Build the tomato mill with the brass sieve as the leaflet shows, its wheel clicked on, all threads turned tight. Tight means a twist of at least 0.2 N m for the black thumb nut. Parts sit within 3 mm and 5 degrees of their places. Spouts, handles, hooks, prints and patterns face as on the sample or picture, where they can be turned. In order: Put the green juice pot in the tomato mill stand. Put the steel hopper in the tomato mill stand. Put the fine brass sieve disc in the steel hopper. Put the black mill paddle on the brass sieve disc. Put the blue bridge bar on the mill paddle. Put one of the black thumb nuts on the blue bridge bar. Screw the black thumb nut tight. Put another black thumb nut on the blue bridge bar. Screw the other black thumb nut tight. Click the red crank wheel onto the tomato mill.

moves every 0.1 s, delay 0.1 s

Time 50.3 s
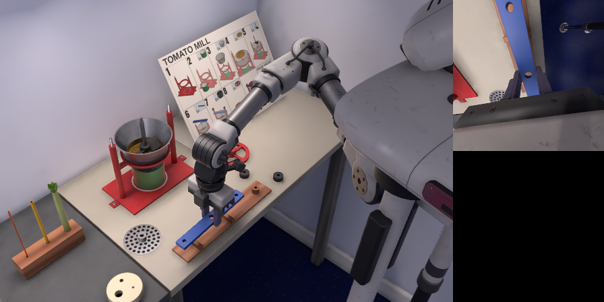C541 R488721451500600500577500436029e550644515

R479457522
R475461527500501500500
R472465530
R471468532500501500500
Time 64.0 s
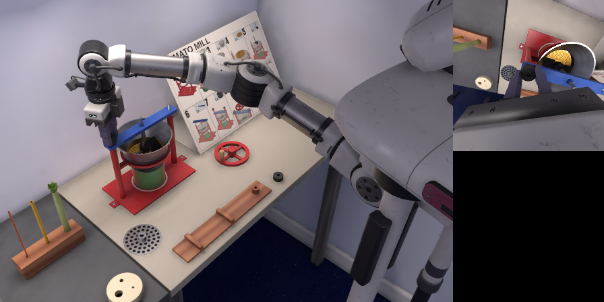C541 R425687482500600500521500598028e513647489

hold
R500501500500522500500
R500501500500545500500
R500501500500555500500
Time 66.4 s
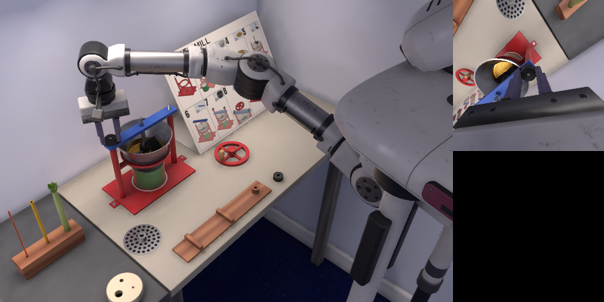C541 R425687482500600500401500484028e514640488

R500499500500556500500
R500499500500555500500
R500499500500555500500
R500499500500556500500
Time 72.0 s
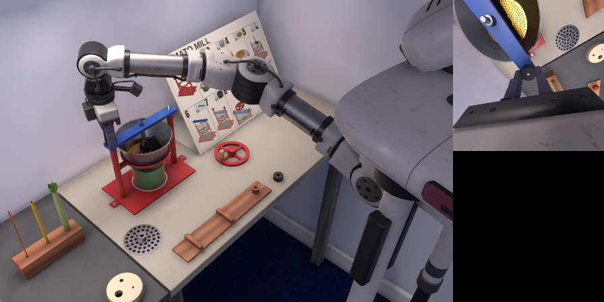C541 R424688482500600500537500407028e513645488

R502500501501557500500
R502499500501557500500
R502499500501557500500
R502499500501557500500
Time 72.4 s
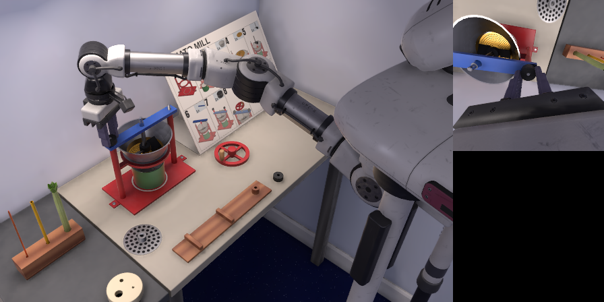C541 R424688483500600500447500415028e514643488

R502499500500557500500
R502499499500557500500
R502499499500557500500
R501499499500557500500
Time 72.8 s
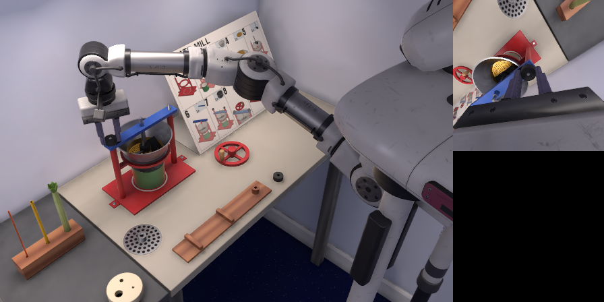C541 R424688483500600501404500471028e514641488

R501499499500557500500
R501499499500557500500
R500499499500557500500
R500499499500557501500
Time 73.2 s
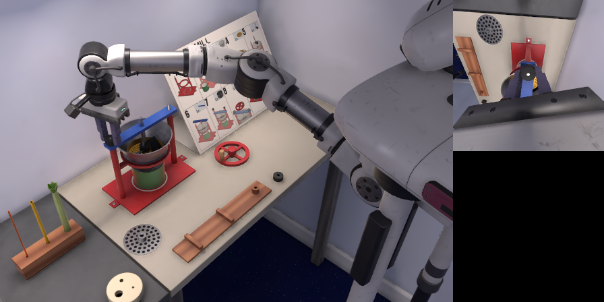C541 R425688483501600501420500560028e514639487

R500499499500553501500
R500499499500533501500
R499499499500513501500
hold
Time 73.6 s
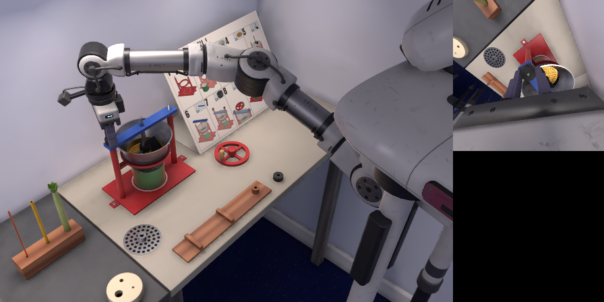C541 R425688483501600501459500591028e515638487

hold
R499499500500501501511
R499499500500498501500
R499499500500479501500
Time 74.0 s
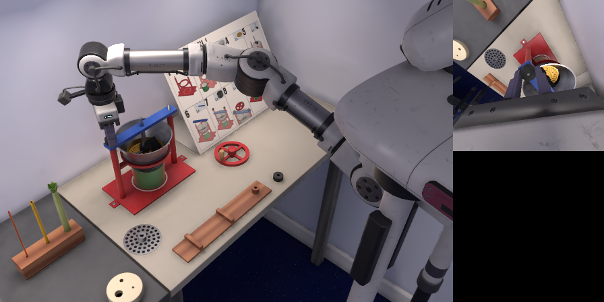C541 R425688483501600501461500592028e515638487

R499499500500457500500
R500500500500445500500
R500501500500443500500
R500500501500443500500
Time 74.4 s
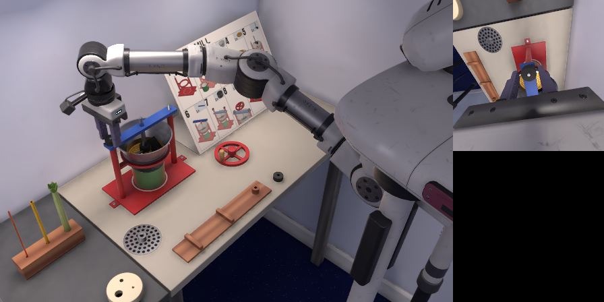C541 R425688482500600500410500544039e514640487

R500500500500443500500
R500500500500443500500
R500500500500443500500
R500500500500443500500
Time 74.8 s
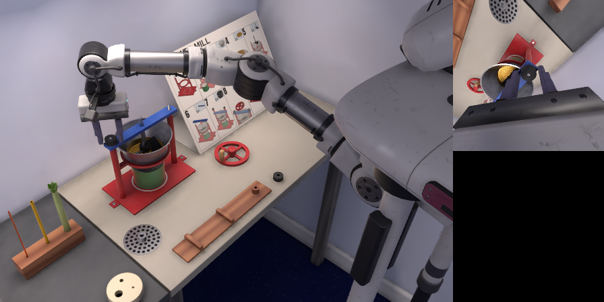C541 R425688482500600500404500473039e514641488

R501501500500443500500
R500501500500443500500
R500500500500443500500
R500499500500443500500
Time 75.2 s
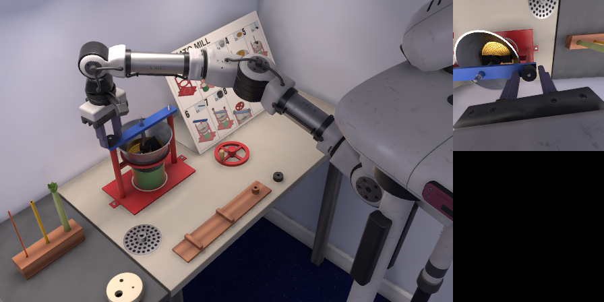C541 R425688482500600500455500411039e514643489

R500500500500444500500
R500500500500444500500
R500500500500443500500
R500500500500443500500
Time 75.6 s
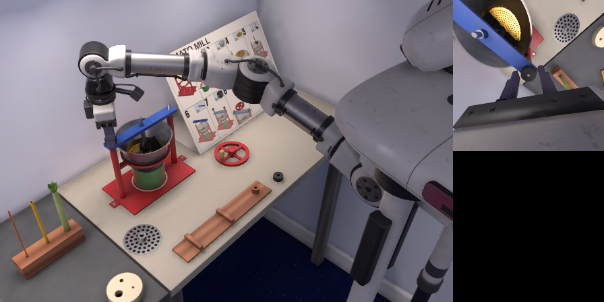C541 R425687482500600500545500411039e514645489

R500501500500443499500
R500500500500443500500
R500500500500443500500
R500500500500443500500
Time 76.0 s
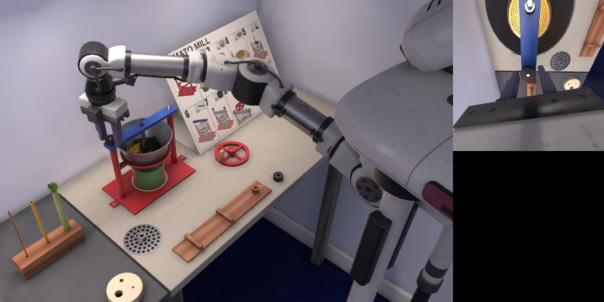C541 R425688482500600500593500463039e513646489

R500500500500443500500
R500500500500443500500
R500500500500443500500
R500500500500444499500
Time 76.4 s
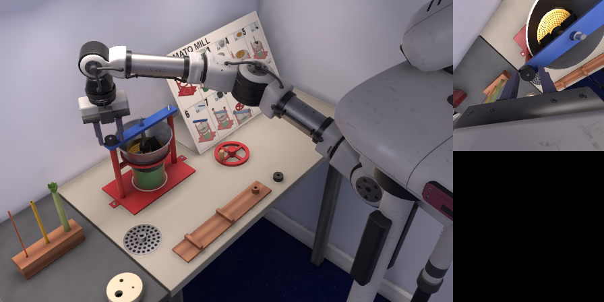C541 R425688482500600500590500544039e513647490

R500500500500444499500
R500500500500443500500
R500500500500446500461
R500500500500464500500
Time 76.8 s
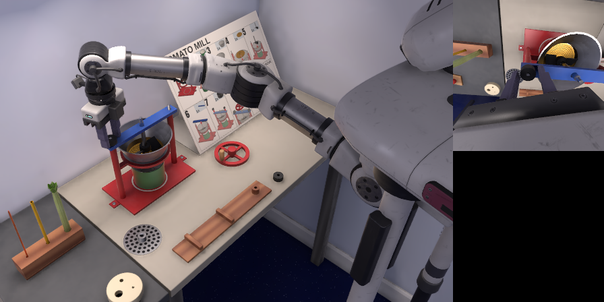C541 R425688483500600500521499598039e513648489

R500500500500488500500
R500500500500519500500
R500500500500543500500
R500500500500555500500
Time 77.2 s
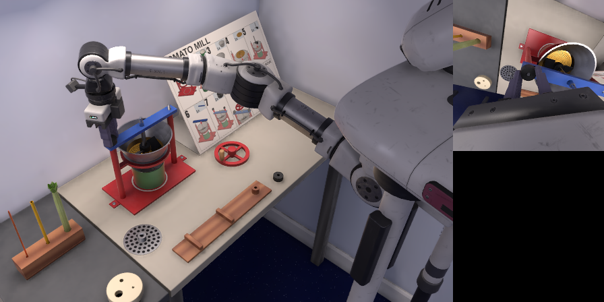C541 R425688482500600500528500596028e513648489

R500500501501557500500
R500500501501557500500
R500500501500557500500
R500500501500557500500
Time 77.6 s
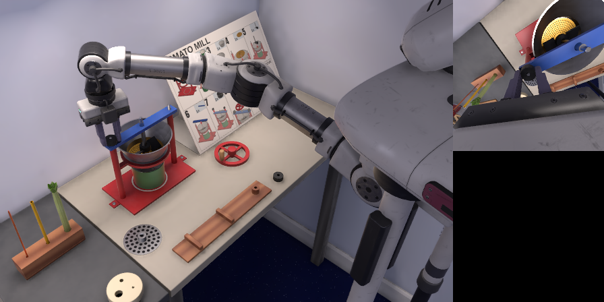C541 R425688482500600500594500535028e513647489

R501500501501557500500
R501500501501557500500
R501500501500557500500
R501500501500557500500
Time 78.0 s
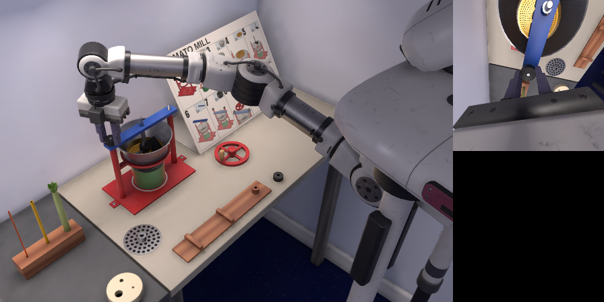C541 R424688482500600500593500464028e513646489

R501500501501557500500
R501500501501557500500
R502500501501557500500
R502500501501557500500
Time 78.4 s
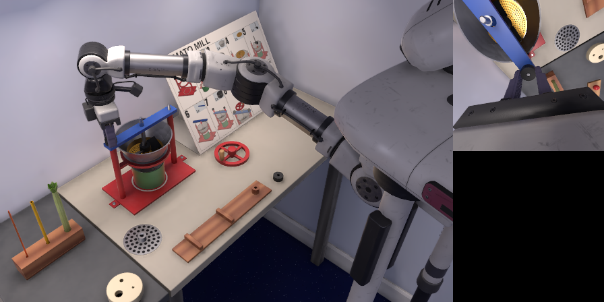C541 R424688482500600500537500407028e513645489

R502500501501557500500
R502500500501557500500
R502500500500557500500
R502500500500557500500
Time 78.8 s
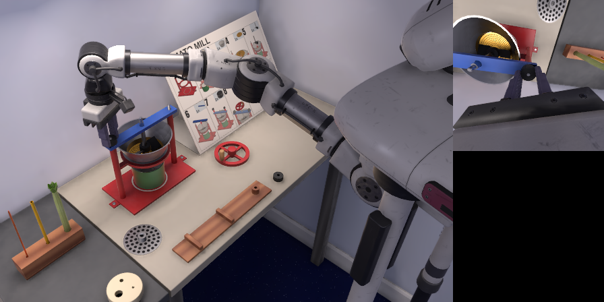C541 R424688482500600500447500415028e514643489

R502500500500557500500
R501500500500557500500
R501500499500557500500
R501500499500557500500
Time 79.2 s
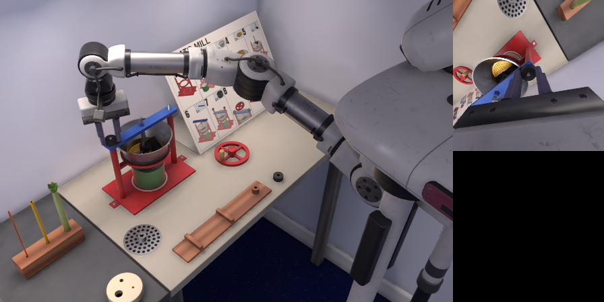C541 R425688483500600501402500481028e514641488

R501500500499557500500
R501499500499559500500
R501499501500560500500
R501499500500559500500
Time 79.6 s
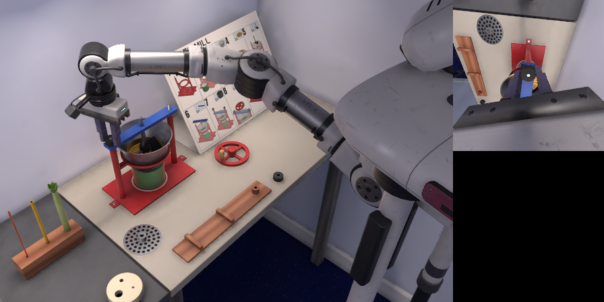C541 R425688482500600501419500558029e515640488

R500500500500555500500
R500500500500537500500
R500500500500515500500
hold
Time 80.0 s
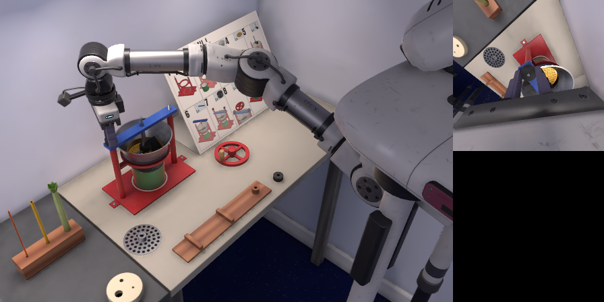C541 R425688482500600501457499590028e515638487

hold
R500500500500504500511
R500500500500502500500
R500500500500482500500
R500500500500459500500
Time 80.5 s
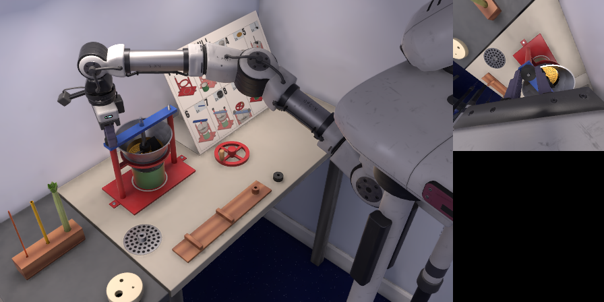C541 R425688482500600501458499591028e515638487

R500500500500446500500
R500500500500444500500
R500500500500443500500
R500500500500443499500
